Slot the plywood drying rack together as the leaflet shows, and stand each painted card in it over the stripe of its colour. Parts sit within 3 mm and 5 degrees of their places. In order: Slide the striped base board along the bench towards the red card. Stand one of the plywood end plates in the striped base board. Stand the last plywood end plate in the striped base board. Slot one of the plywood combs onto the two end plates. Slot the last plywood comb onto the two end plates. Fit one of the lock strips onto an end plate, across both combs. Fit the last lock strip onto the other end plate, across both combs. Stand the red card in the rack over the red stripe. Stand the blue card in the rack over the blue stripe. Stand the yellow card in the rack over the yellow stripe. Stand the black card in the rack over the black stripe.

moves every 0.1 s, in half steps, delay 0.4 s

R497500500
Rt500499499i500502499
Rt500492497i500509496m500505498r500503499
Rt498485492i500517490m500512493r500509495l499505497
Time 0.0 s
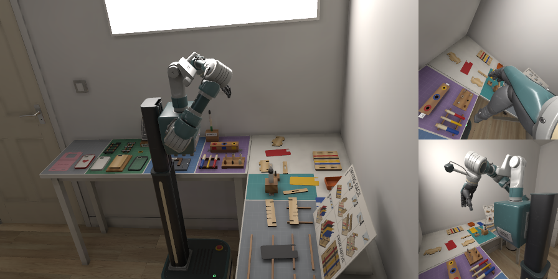C527 R493677718500600500599500485096t515488623i521606624m504606625r487607622l472604602e495624644

Rt499480487i500522484m500520486r500516490l499511492
Rt500484488i500517487m500515489r500517488l498518484
Rt499490490i500510490m500510491r500511491l499513487
Rt501496495m500506495r500507494
Rm500504496r500506495l499504495
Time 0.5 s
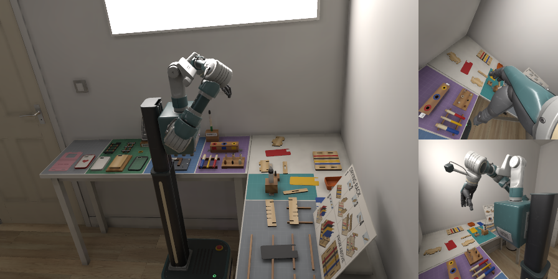C527 R493677718500600500599500485096t515481620i521612622m504611623r487610620l472605602e495624644

Rt501499499l499504496
R497496500
R497488500l499503496e500488500
R497476500e500476500
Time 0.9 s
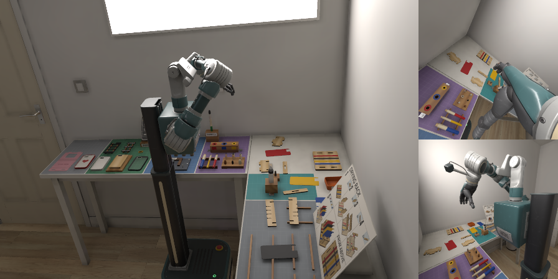C527 R493677718500600500599500485096t514464607i521629608m504628610r487626608l471621589e495624644

R497464500l500501499e500464500
R497456500e500458500
R499446499e499454499
R499448499e499454499
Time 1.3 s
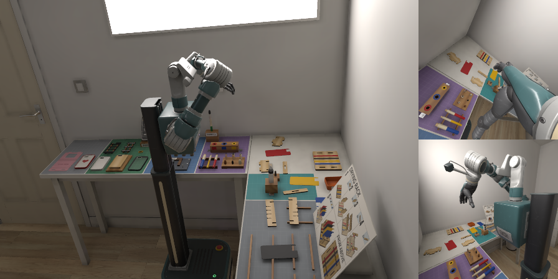C527 R493676718500600500599500485096t515464606i521630607m504630608r487631605l469624584e495623644

R497454500e499456499
R497458500e500458500
R497456500e500458500
R497458500e500458500
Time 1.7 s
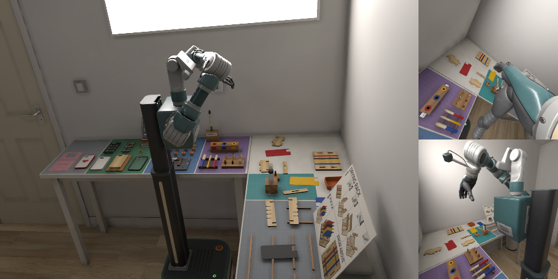C527 R493667718500600500599500485096t515464606i521630607m504630608r487631605l469625583e495615644

R497460500e500458500
R496460499e500458500
R496458499e501458501
R497458500e501456501
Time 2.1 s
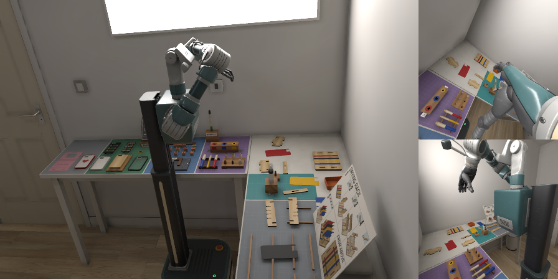C527 R493657718500600500599500485096t515464606i521630607m504630608r487631605l469625583e495606644

R497454500e500454500
R497454500e500454500
R497454500e500454500
R497456500e500456500
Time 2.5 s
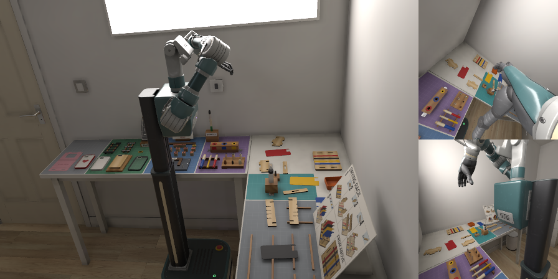C527 R493649718500600500599500485096t515464606i521630607m504630608r487631605l469625583e495598644

R497456500e500458500
R497458500e500458500
R497458500e500458500
R497464500e501460501
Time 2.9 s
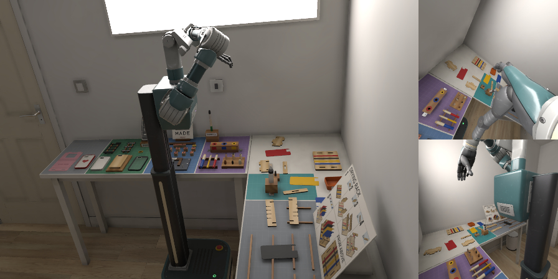C527 R493640718500600500599500485096t515464606i521630607m504630608r487631605l469625583e495588644

R497474500e503466503
R497488500e504480501
hold
hold
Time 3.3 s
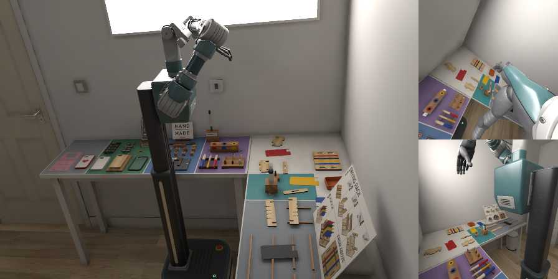C527 R493631718500600500599500485096t515464606i521630607m504630608r487631605l469625583e495579644

hold
hold
B500500501
B501499507
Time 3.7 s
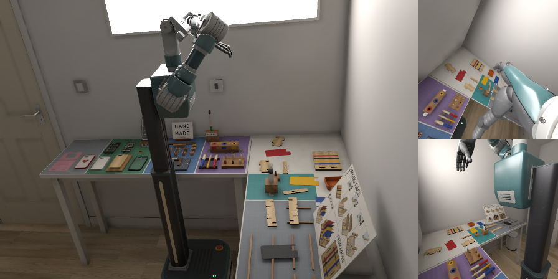C527 R493628718500600500599500485096t515464606i521630607m504630608r487631605l469625583e495575644

B502498516
B503497528
B504497538
B505496548
B507495556
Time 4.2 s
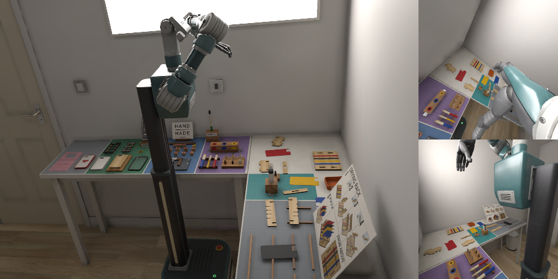C527 R492628719500600500599500485096t515464606i521630607m504630608r487631605l469625583e496575644

B508494564
B508494571
B509493577
B509493581
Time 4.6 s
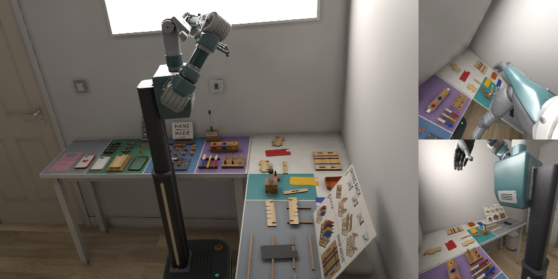C527 R488627722500600500600500495096t515464606i521630607m504630608r487631605l469625583e499575649

B510493583
B510493584
R496500499 B510492585
B510492584
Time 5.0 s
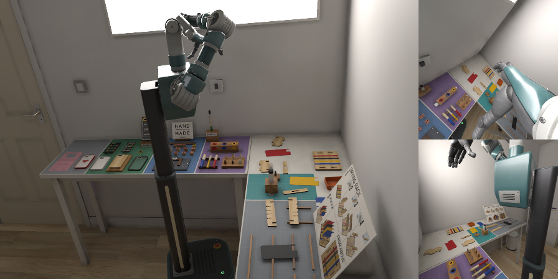C527 R479628729500600500599500515096t515464606i521630607m504630608r487631605l469625583e504575659

B509493581
B509494576
B508494571
B508494565
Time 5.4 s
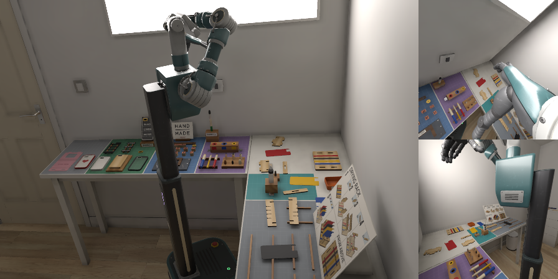C527 R466628735500600500593500538096t515464606i521630607m504630608r487631605l469625583e507575673

B507495557
B505496548
B504496539
B503497529
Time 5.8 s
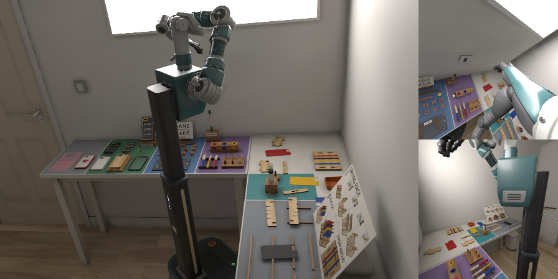C527 R453628737500600500582500557096t515464606i521630607m504630608r487631605l469625583e507575685

B502498518
B501500508
hold
hold
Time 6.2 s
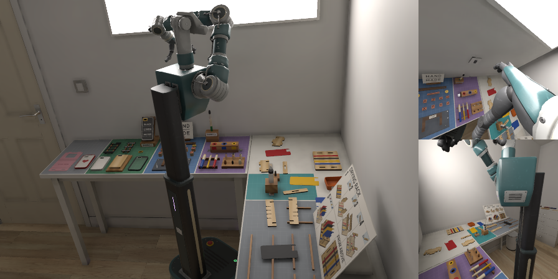C527 R445628737500600500573500569096t515464606i521630607m504630608r487631605l469625583e505575693

hold
hold
R508506494500502500500e504490487
R521516492e512482476
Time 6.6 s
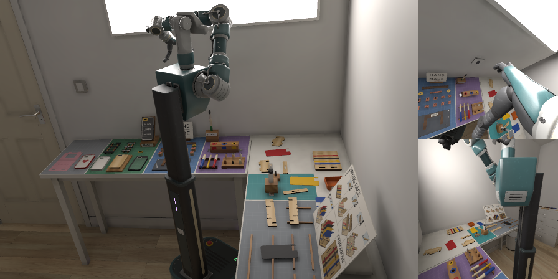C527 R443628736500600500570500571096t515464606i521630607m504630608r487631605l469625583e504575695

R542532487500506500500e534498488
R563546482500510500500e551506490
R579558480500512500500e554496474
R586562479501512499500e543472445
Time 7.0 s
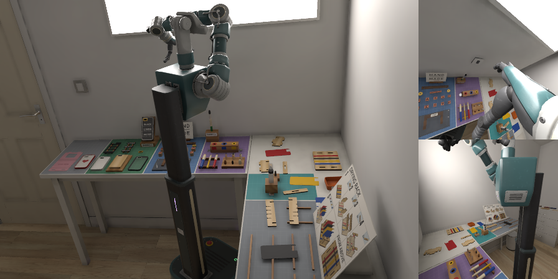C527 R444628736500600500571500570096t515464606i521630607m504630608r487631605l469625583e505574695

R588564476501512499500e545482452
R587564475501514499500
R588566479499514499500
R590568480499514499500
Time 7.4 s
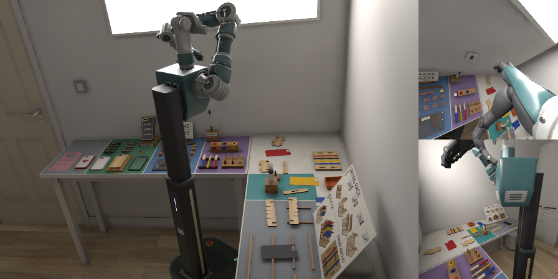C527 R457639733500600500575500566096t515464606i521630607m504630608r487631605l469625583e513573690

R587566480499514499500
R586564479500514500500
R586564479501512499500
R588566479501512499500
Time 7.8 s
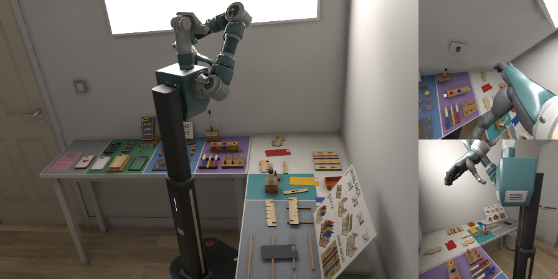C527 R476652728500600500581500559096t515464606i521630607m504630608r487631605l469625583e524573683

R588566479500514497500
R587566480499514499500
R586566479499514499500e554536474
R586566479501514499500
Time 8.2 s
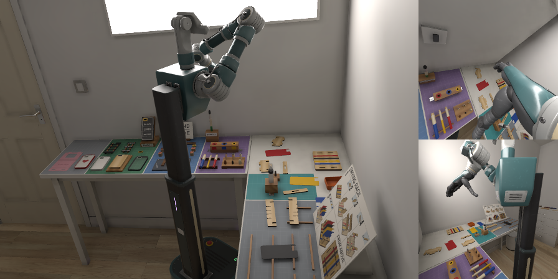C527 R495666724500600500586500551096t515464606i521630607m504630608r487631605l469625583e537578680

R586564479501514499500
R586564482501512499500
R587564480500512497500
R587564480500514497500e563578450
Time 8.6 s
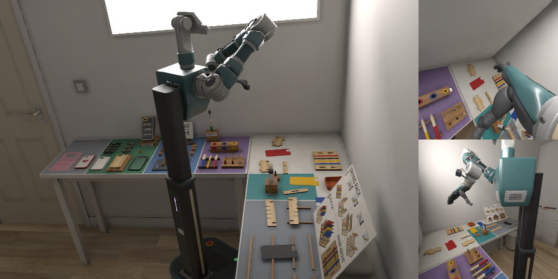C527 R513680720500600499591500542096t515464606i521630607m504630608r487631605l469625583e549586675

R586564482501514499500e571604433
R589566482501514499500e569618417
R590566480501514499500e555616409
R587564480501514499500e539612408
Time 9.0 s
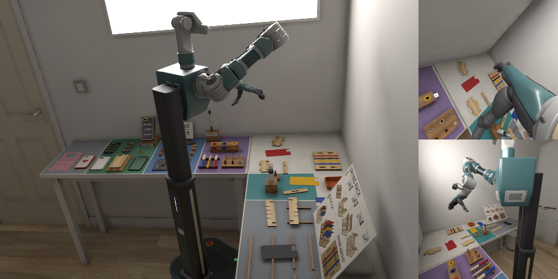C527 R532693715501600500594499534096t515464606i521630607m504630608r487631605l469625583e560596668

R587564480500514497500e524592419
R587564480500514497500e512570432
R587566480501512499500e504556440
R587564480501512499500
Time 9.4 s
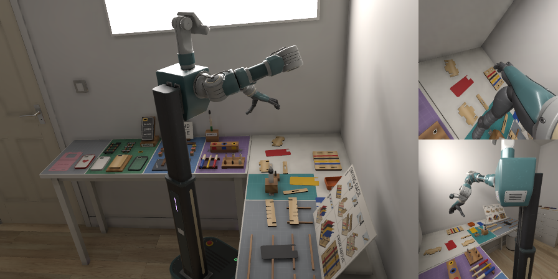C527 R551707711501600500597500525096t515464606i521630607m504630608r487631605l469625583e573618652

R588564479501514499500
R589564482501514499500
R587564480501514499500e496542477
R587564480501514499500
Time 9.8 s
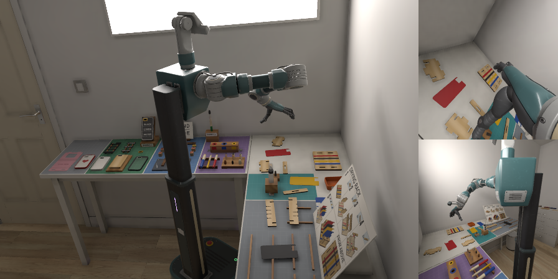C527 R569721706501600499599499516096t515464606i521630607m504630608r487631605l469625583e577634638

R588564479501514499500
R589564482501512499500
R586564482500512500500
R586564482500514500500
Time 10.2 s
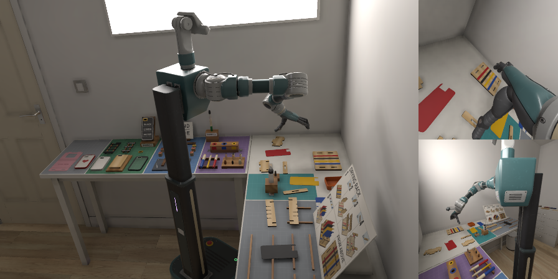C527 R588735702501600499600499506096t515464606i521630607m504630608r487631605l469625583e576641632

R587564480500514497500e497532530
R587564480500514497500e496536540
R587564480501514499500e493540546
R583564482501512499500
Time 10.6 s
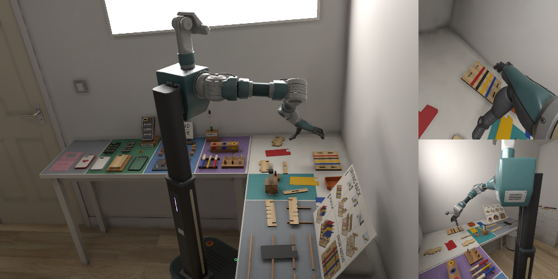C527 R606749698501600499600499497096t515464606i521630607m504630608r487631605l469625583e576648632

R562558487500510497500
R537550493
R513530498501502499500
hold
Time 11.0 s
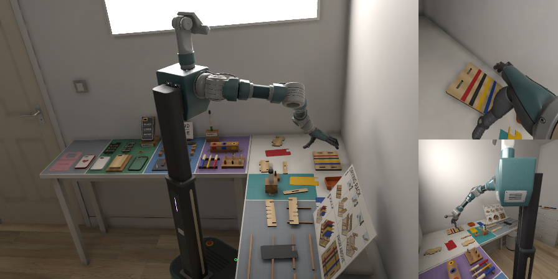C527 R625762693501600499599499488096t515464606i521630607m504630608r487631605l469625583e575656640

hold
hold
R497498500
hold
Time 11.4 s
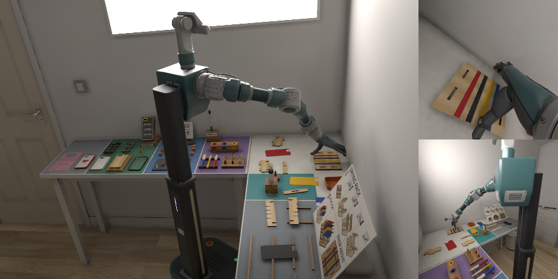C527 R632771691502600499599498485096t515464606i521630607m504630608r487631605l469625583e572665647

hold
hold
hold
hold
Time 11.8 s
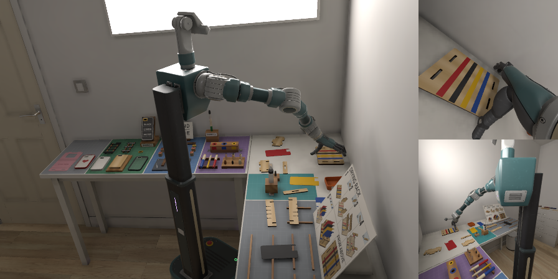C527 R632771692502600499599498485096t515464606i521630607m504630608r487631605l469625583e572665647

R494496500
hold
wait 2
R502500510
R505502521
